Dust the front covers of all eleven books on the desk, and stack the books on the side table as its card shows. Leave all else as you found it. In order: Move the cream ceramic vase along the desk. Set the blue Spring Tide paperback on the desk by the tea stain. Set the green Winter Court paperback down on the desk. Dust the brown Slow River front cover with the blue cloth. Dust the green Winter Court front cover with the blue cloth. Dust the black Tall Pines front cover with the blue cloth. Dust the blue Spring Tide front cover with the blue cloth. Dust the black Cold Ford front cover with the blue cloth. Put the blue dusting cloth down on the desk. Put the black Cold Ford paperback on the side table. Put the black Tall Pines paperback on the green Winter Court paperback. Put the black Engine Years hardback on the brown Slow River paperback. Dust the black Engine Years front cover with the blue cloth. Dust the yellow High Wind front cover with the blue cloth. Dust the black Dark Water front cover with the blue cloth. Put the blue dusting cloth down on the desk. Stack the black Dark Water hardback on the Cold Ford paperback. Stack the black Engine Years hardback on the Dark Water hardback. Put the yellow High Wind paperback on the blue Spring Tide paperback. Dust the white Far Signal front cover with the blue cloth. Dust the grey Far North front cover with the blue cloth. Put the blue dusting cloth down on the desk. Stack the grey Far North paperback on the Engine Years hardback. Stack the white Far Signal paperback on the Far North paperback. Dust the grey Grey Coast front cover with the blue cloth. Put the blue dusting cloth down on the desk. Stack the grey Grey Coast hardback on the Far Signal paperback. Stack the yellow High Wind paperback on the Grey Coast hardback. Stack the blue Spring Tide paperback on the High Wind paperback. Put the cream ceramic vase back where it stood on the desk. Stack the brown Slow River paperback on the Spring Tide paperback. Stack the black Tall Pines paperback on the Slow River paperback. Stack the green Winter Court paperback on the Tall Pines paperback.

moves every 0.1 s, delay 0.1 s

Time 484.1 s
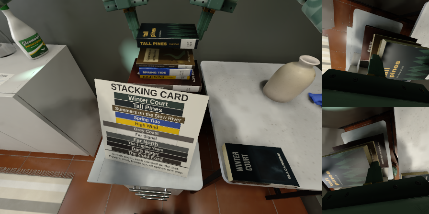C552 R531547354484599502598516491000e568515290 L485548357516599499598484492000e426511307 E509552

R490507497 L506507495
R490515497 L505515496
R490520497 L505519496
R491519498500499503500 L506517496
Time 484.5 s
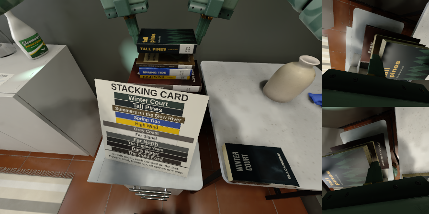C552 R531552354484599502598516491000e570517291 L484553357516599499598484492000e425513308 E509552

R492512498 L507511496
L507504496500500497500
R492500498
hold
